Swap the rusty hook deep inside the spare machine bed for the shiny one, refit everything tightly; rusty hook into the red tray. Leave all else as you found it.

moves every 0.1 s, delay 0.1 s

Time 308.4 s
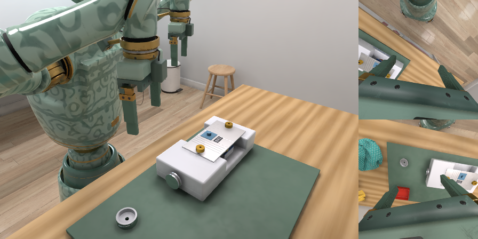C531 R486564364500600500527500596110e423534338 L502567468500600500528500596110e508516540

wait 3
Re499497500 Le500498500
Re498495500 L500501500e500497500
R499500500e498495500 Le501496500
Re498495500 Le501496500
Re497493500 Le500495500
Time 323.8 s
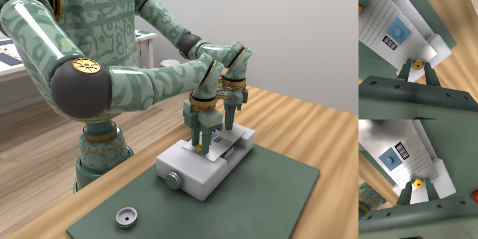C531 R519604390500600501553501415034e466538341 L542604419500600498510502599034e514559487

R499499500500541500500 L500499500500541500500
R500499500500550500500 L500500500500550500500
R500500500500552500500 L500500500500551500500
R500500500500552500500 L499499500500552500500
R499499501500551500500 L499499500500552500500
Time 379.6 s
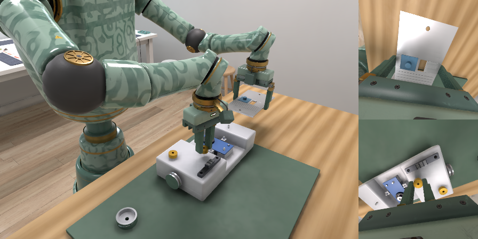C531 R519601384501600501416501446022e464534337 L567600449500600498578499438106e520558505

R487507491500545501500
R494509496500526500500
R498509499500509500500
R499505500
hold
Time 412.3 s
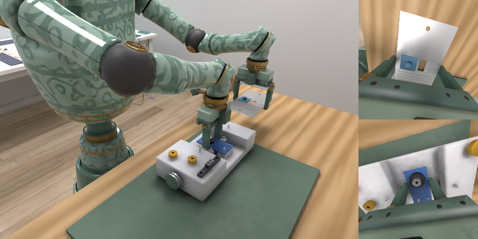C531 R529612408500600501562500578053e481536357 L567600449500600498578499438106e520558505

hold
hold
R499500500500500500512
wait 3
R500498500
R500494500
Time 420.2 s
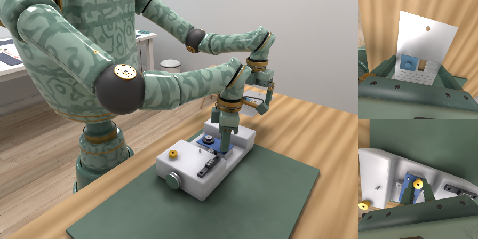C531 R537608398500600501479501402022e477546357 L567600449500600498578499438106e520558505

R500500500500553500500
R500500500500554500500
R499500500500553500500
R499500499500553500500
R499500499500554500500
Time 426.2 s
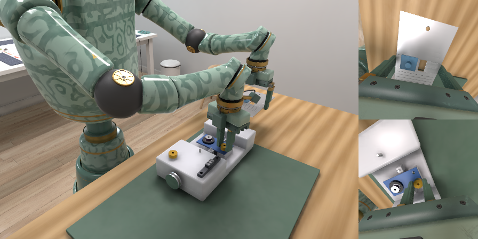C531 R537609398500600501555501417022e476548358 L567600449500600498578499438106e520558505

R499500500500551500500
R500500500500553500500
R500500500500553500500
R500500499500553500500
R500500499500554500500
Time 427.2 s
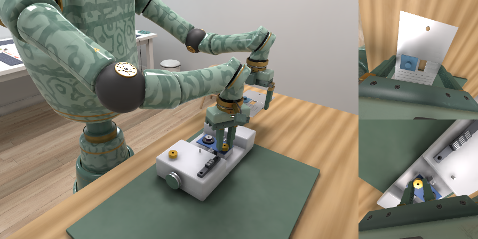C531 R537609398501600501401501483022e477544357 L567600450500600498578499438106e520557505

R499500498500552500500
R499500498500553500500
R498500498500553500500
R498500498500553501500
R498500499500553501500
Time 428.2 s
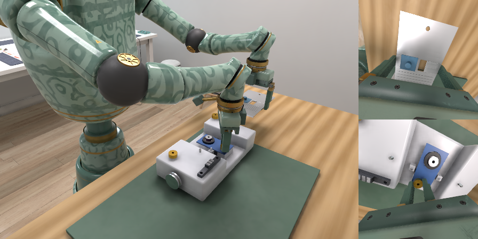C531 R537609398501600501516499599022e478541356 L567600449500600498578499437106e520558505

R498500499500552500500
R498500500500549500500
R498500500500531500500
hold
hold
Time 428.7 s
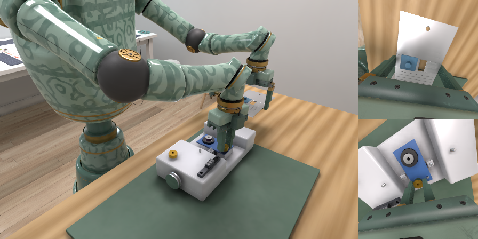C531 R537609398500600501580499559022e479539356 L567600449500600498578499438106e520558505

hold
R498500500500500500510
hold
hold
hold
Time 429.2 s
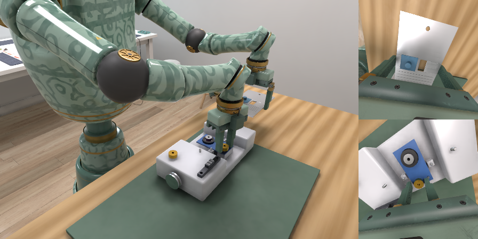C531 R537609398500600501581499559032e479539356 L567600449500600498578499437106e520558505

R500500501500488500500
R499499500500467500500
R499499500500453500500
R500499500500448500500
R500500500500447500500
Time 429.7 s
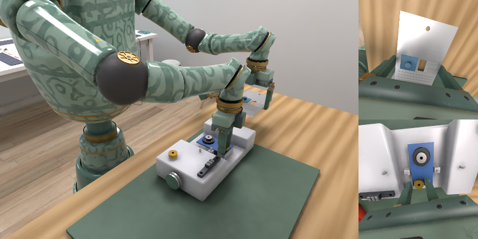C531 R537609398500600501531499595032e479540356 L567600449500600498578499438106e520558505

R499500500500448500500
R499500500500449500500
R500499500500448500500
R500499501500448500500
R499500501500447500500
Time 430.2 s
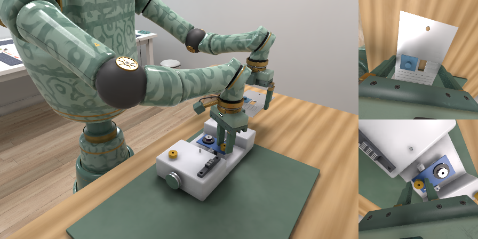C531 R537609398500600501438499579032e478543356 L567600449500600498578499438106e520558505

R499500500500448500500
R499499500500447500500
R500499500500448500500
R500499500500449499500
R499500500500448499500
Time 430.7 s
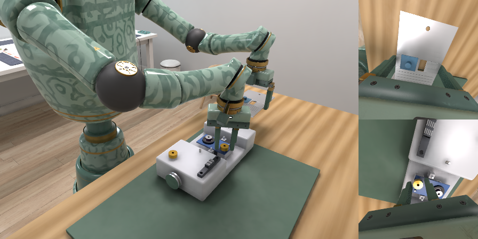C531 R537609398500600501400500493032e477545357 L567600449500600498578499438106e520558505

R499500500500448500500
R500499500500448500500
R500499500500448500500
R499500500500448500500
R499500501500448500500
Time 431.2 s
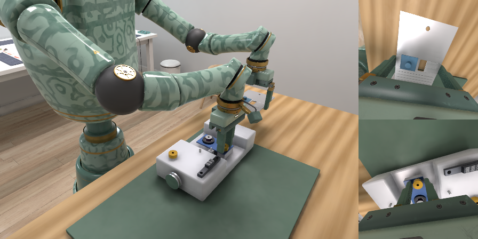C531 R537609398500600501450501413032e477546357 L567600449500600498578499438106e520558505

R499499501500448500500
R500499500500447499500
R500500500500447499500
R499500500500448500500
R499499500500460500500
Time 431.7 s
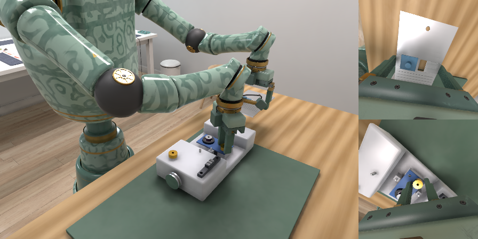C531 R537609398500600500545500411032e476548358 L567600449500600498578499438106e520558505

R499499500500480500500
hold
hold
R500500501500500500479
hold
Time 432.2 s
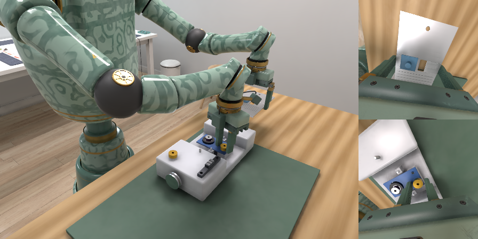C531 R537609398500600500560500420024e476548358 L567600449500600498578499438106e520558505

hold
hold
R500499500500513500500
R500499500500534500500
R500499500500548500500
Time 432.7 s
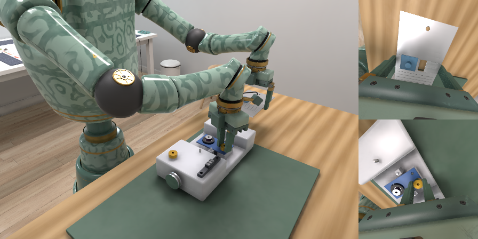C531 R537609398500600501540500408022e476548358 L567600449500600498578499438106e520558505

R500499500500553500500
R500499500500553500500
R500499499500553500500
R500499499500553500500
R500499499500554500500
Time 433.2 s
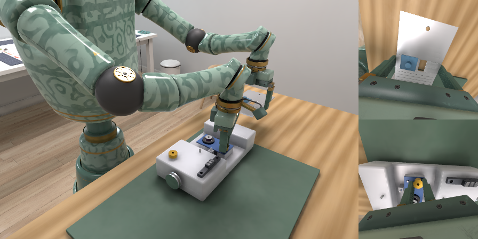C531 R537609398500600501445501416022e476547358 L567600450500600498578499438106e520558505

R500500499500554500500
R500500499500553500500e502493497
R499500498500553500500
R499500498500553500500
R499500498499553500500
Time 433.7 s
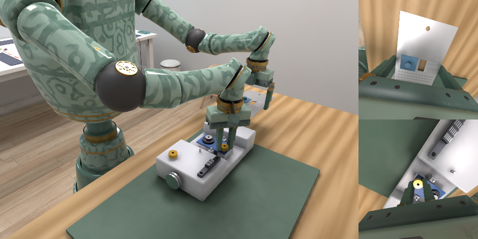C531 R537609398500600501400500501022e477544357 L567600450500600498578499438106e520558505

R499500498499553500500
R498500498500553500500
R498500498500554500500
R498500498500553501500
R498500498500553501500
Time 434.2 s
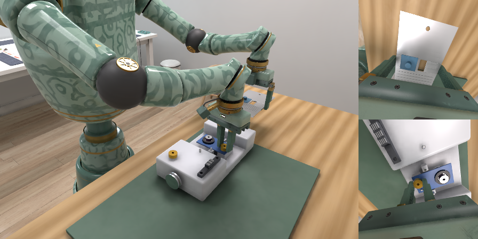C531 R537609398501600501448499585022e478542356 L567600450500600498578499438106e520558505

R498500499500552501500
R498500499500554501500
R497500499500553501500
R497500499500553501500
R497500499500553501500
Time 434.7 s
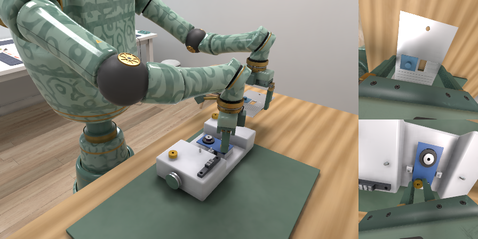C531 R537609398501600501543499590022e479540356 L567600449500600498578499438106e520558505

R498500500500553500500
R498500500500541500500
R498500500500519500500
R498500500500505500500
hold
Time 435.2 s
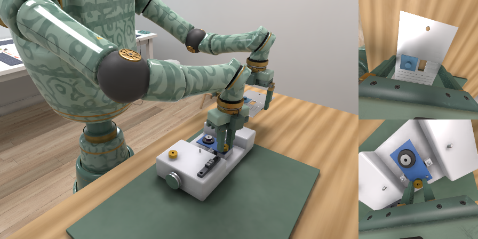C531 R537609398501600500585499552022e479539356 L567600449500600498578499437106e520558505

hold
R498500500500499500510
hold
hold
hold
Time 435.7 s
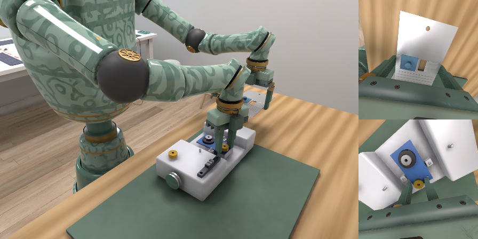C531 R537609398501600500585499552032e479539356 L567600449500600498578499437106e520558505

R499499500500488500500
R499499500500468500500
R500499500500453500500
R500499501500448500500
R500500501500448500500
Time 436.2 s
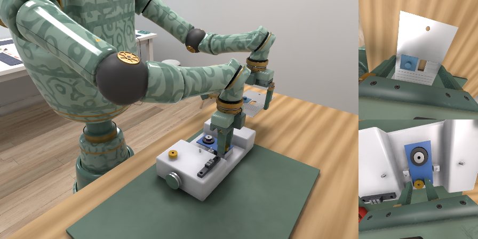C531 R537609398500600501539499592032e479540356 L567600449500600498578499438106e520558505

R499500500500448500500
R499499500500448500500
R499499500500448500500
R500500500500448500500
R500500500500449500500
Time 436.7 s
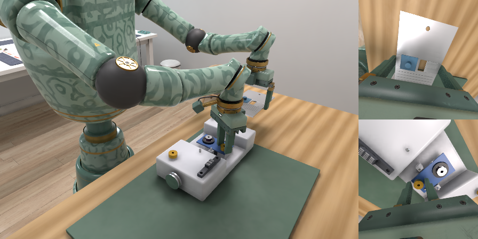C531 R537609398500600501454499589032e478542356 L567600449500600498578499438106e520558505

R499500500500448500500
R499499500500447500500
R499499500500448500500
R500499501500448499500
R500500500500448499500
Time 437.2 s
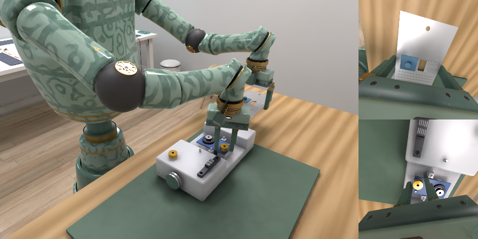C531 R537609398500600501400500502032e477545357 L567600449500600498578499438106e520558505

R499500500500448500500
R499499500500448500500
R500499500500447500500
R500500500500448499500
R499500501500448499500
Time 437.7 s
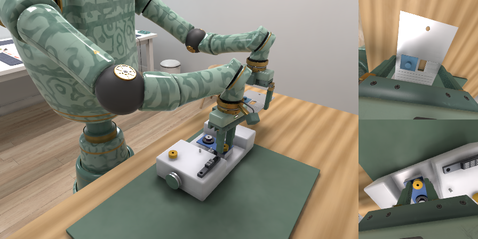C531 R537609398500600501443501418032e477546357 L567600449500600498578499438106e520558505

R499499500500447500500
R500499500500447500500
R500500500500448500500
R499500500500448500500
R499499500500460500500
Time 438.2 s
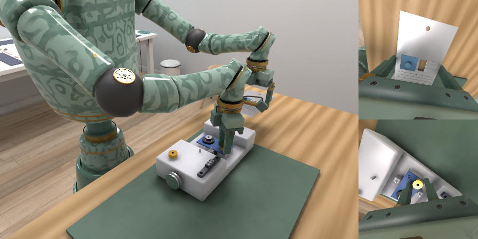C531 R537609398500600501537501407032e476548358 L567600449500600498578499438106e520558505

R499499501500480499500
hold
hold
R500500500500501500479
hold
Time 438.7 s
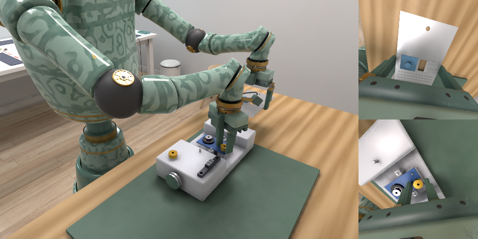C531 R537609398501600501553500415032e476548358 L567600449500600498578499438106e520558505

hold
hold
R499499500500512500500
R499499500500534500500
R500499500500549500500
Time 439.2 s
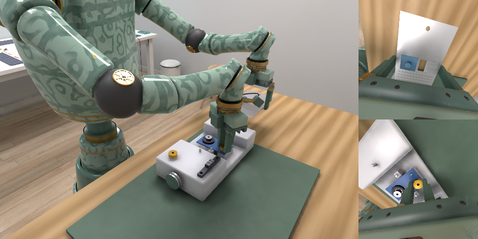C531 R537609398500600501531500405022e476548358 L567600449500600498578499438106e520558505

R500499500500554500500
R500499499500555500500
R500499499500555500500
R500499499500555500500
R500499499500555500500e502493498
